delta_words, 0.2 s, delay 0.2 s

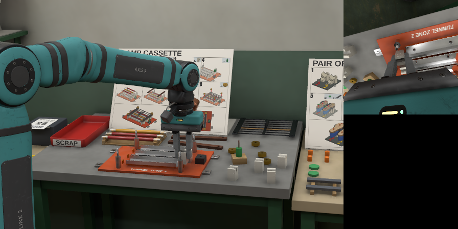R 9 549 1475, 0 100 0, -96 0 27, 21. Camera 598, -1 28 96, 100 4 0

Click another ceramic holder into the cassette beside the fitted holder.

R down 6 near 1 close 21
